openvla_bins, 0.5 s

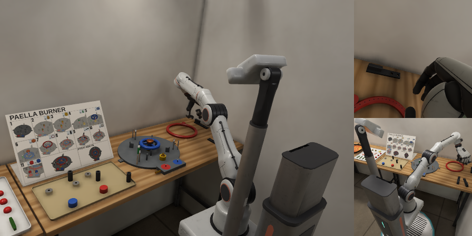R 123 8 1743, -12 92 38, 95 -1 31, 18, tips 24 39 155, 24 94 156, 9 62 105, -14 57 94, -30 55 85. Base. Camera 760, 12 -91 -39

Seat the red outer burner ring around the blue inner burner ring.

130 162 151 127 135 131 34 128 128 128 128 128 128 128 128 128 128 128 128 128 128 128 128 128 128
